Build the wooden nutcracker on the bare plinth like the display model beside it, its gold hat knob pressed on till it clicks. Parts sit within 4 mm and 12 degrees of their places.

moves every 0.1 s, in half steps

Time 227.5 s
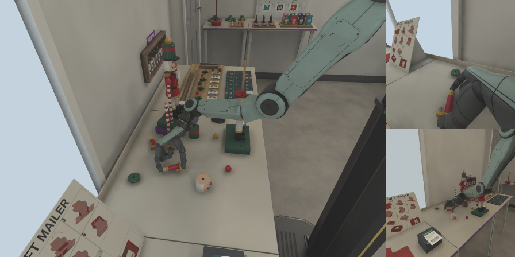C537 R472678421508579439401500486049t520508649i520598650m508552580r487550572e564604420

R503480501503502501500m500500496r500501497
R503490501505504502500
R504496500509506500500m500501497r500501497
R507496501512510500500
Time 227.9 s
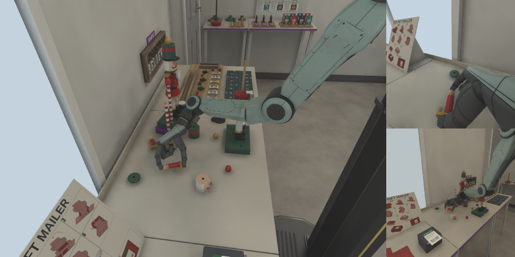C537 R473676421506582443400500490049t520508649i520598650m508553576r487551568e568606417

R511494503516512500500
R518492504519514501500
R522490506522516499500
R527490508526520497500
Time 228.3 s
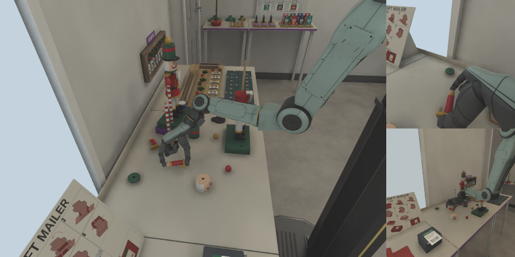C537 R477674423500590457400501502049t520508649i520598650m508553576r487551568e579611409

R527488508529522498500
R527488508530520497500
R524488507529520495500
R522492506528520494500
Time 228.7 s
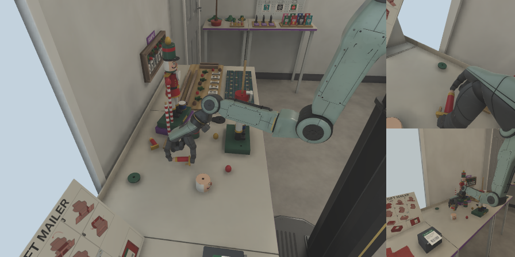C537 R483672426498598478402502519049t520508649i520598650m508553576r487551568e591614401

R519494506527520492500
R516494505529520491500
R515496503529520491500
R514498504528520489500
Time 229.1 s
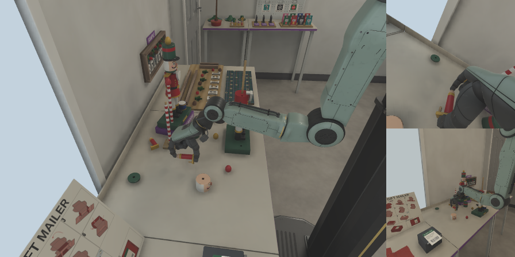C537 R487671428503600499406503535049t520508649i520598650m508553576r487551568e597615397

R514502504529520486500
R512502505529520486500
R512504505526520486500
R513506507525520484500
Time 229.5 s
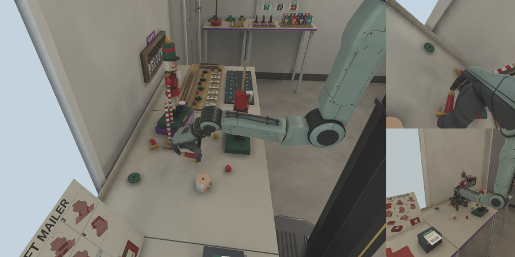C537 R490671430515597518413504550049t520508649i520598650m508553576r487551568e596615396

R514508508526520481500
R514508508526520481500
R515510507523520480500
R516512509523520480500
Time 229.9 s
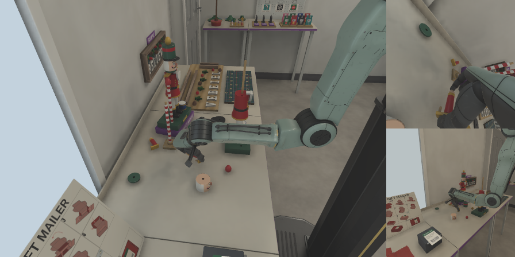C537 R494673432532589532423505564049t520508649i520598650m508553576r487551568e589614396

R518514513522518479500
R518514513520518478500
R518514513520520478500
R519514514519520476500
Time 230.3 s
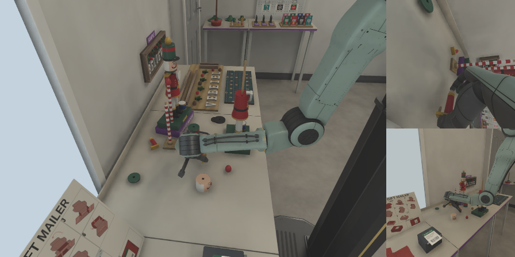C537 R500676435552576539434506575049t520508649i520598650m508553576r487551568e579612395

R518512513517518477500
R512510509515516478500
R507506505511514483500
R501504502508510489500
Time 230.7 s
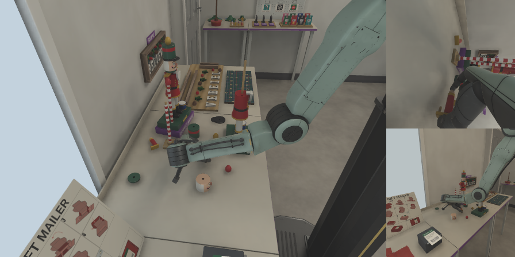C537 R503677437567563539445507583049t520508649i520598650m508553576r487551568e566608394

R500502500503504494500
hold
R500500500500500500500
R500500500
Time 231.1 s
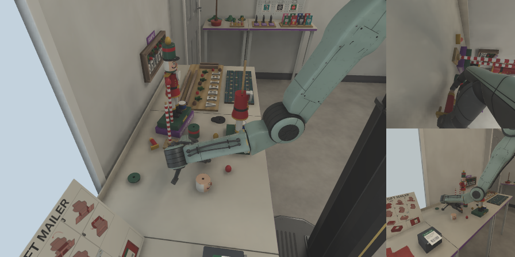C537 R503677437568562539446507584049t520508649i520598650m508553576r487551568e563607394

Rt501512500m500501500r500501500
R498504501
R498510501499502498500
R498514501499504498500
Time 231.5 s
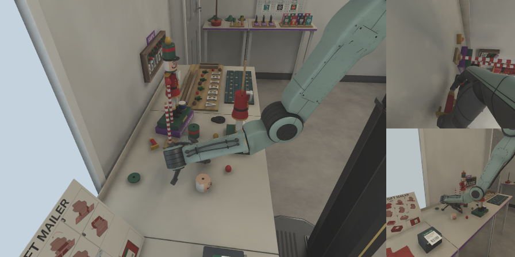C537 R503678437569561538447507584049t521508649i520598650m508554576r487552568e562606394

R499514503
R499510503
R498504501
hold
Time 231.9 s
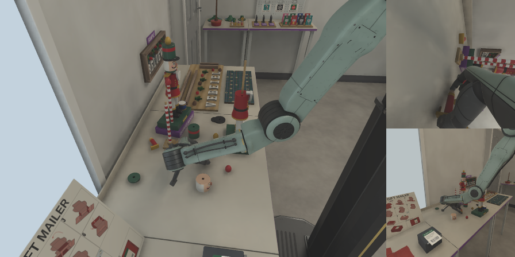C537 R502680438569561538447508585049t521508649i520598650m508554576r487552568e560606394

hold
Rt501509500i500492500
Rt500503500i500497500
Rt500499500i500501500
hold
Rt500499500
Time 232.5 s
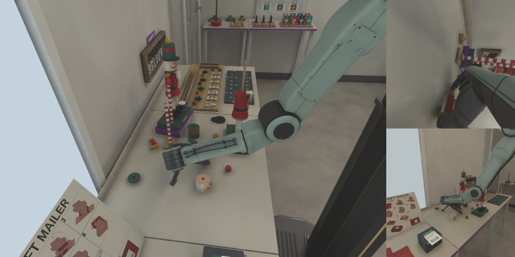C537 R502680438569561538447508585052t521506649i519600650m508554576r487552568e560606394

Rt500499500i500501500
Rt500497500i500503500
Rt500494500i501509500m500499504r500499503
Rt499496500i500508500m500500507r500499506
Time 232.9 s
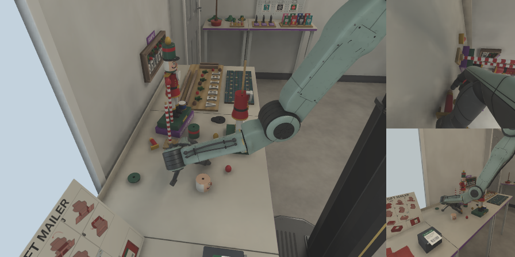C537 R502680438569561538447508585059t521501649i520606650m508553579r487551570e560606394

Rt499499500m500500507r500499506
Rt499502500m500500507r500499506
Rm500499506r500498505
R500496500t500502500m500499505r500498504
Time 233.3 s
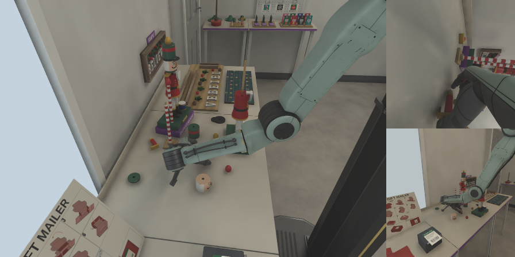C537 R502680438569561538447508585059t519502649i519609650m508553588r487549577e560606394

R500484500r500499503
R500472500
R500468500
R500472500500498500500
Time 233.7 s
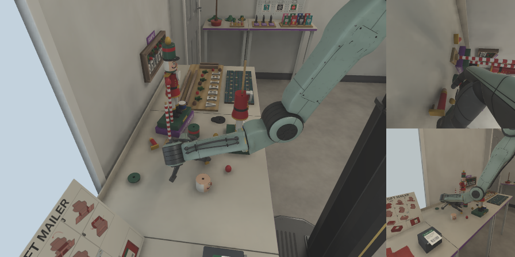C537 R502674438569562538447507584058t519503649i519609650m508553589r487549580e562607394

R496478497499490503500
R489482492498480505500
R476482490495474507500
R466476489493470508500
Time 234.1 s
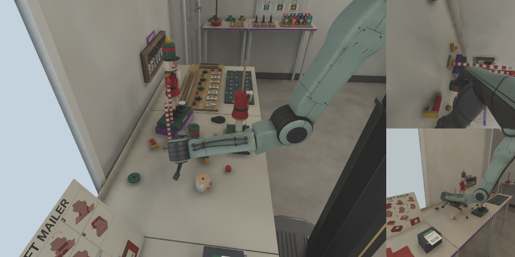C537 R498670436559566546434507575058t519503649i519609650m508553589r487549580e569609394

R462474489493466508500
R460478490494466510500
R461482492493466508500
R462484493490466508500
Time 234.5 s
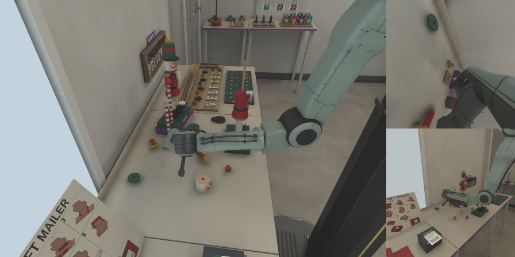C537 R488666435541572556416506554058t519503649i519609650m508553589r487549580e576611394

R464488497490466508500
R468492499490466508500
R469496501490466508500
R470498503489466506500
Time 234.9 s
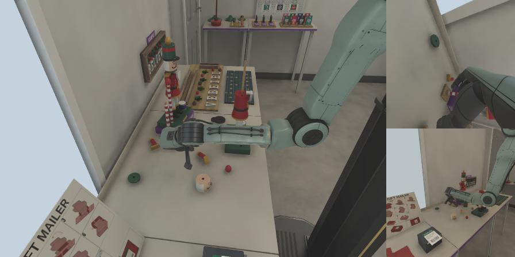C537 R480664435523578559405505530058t519503649i519609650m508553589r487549580e582613395

R472500504491468505500
R477504504493472504500
R483504502495480503500
R490502503495488503500
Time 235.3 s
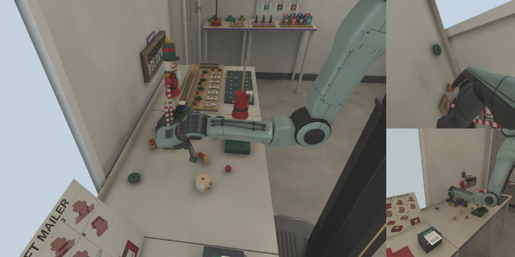C537 R475665435510581558401504512058t519503649i519609650m508553589r487549580e585613396

hold
hold
R500500500500500500500
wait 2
B494500500
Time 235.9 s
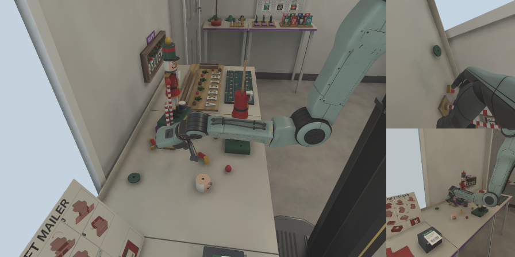C537 R474665435509582557401503511058t519503649i519609650m508553589r487549580e585613397

B483500500
B472500500
B462500500
B454500500
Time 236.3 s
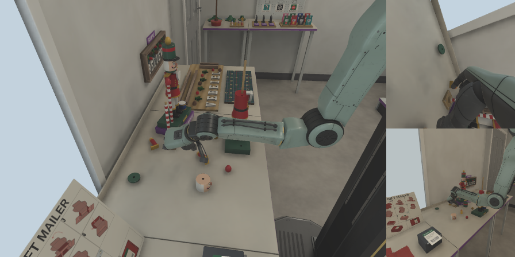C537 R485665433509582557401503511058t519503649i519609650m508553589r487549580e596613394

B448500499
B445500499
B445500500
B447500500
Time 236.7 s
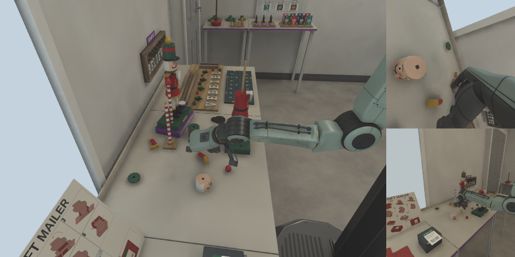C537 R509665428509582557401503511058t519503649i519609650m508553589r487549580e620613389

B451500500
B459500500
B468500500
B479500499
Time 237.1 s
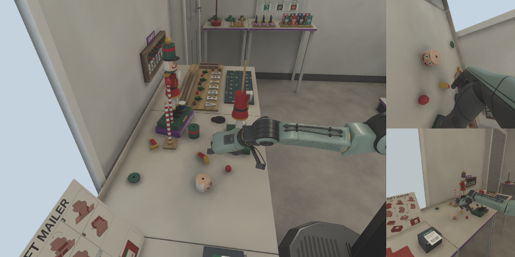C537 R527664424508581557401503511058t519503649i519609650m508553589r487549580e638613385

B490500499
hold
hold
hold
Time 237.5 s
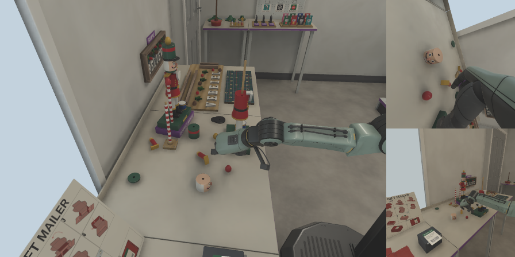C537 R529665424509582557401503511058t519503649i519609650m508553589r487549580e640613385

hold
hold
R496500502498496501500t500503500i500497500
R490502503496490502500t500506500i500494500
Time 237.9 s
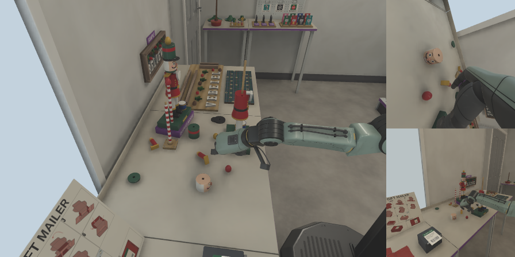C537 R529665424508582557401503510057t519504649i519608650m508553589r487549580e640613385

R481504503494482501500t500509500i500491500
R478506505493476499500t500510500i500490500
R473506508491470500500t500511500i500489500
R469508510489466501500t500510500i500489500
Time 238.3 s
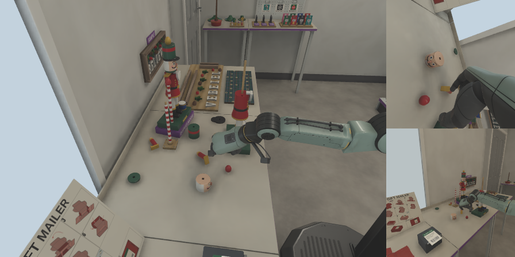C537 R524666425498585553400503492039t520516649i519596650m508553589r487549580e639613387

R466508512488466500500t500510500i500489500
R465510515488466500500t500508500i500495500
R465508515488466500500t500502500i500496500
R468506513488466500500t500503500
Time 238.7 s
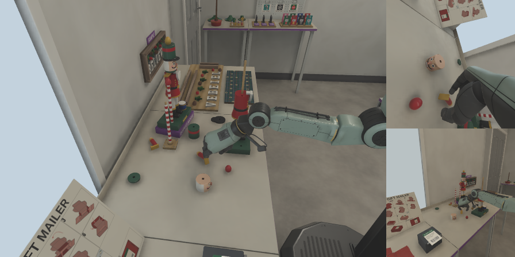C537 R515669428486589544406502466025t519526649i520587650m508553589r487549580e633612391

R474504510490470499500t500501499i500496499
R481502506492474498500t500501500i500499500
R490500503492480498500t500501500i500499500
R496500502495486498500t500504500i500496500m500500499r500500499
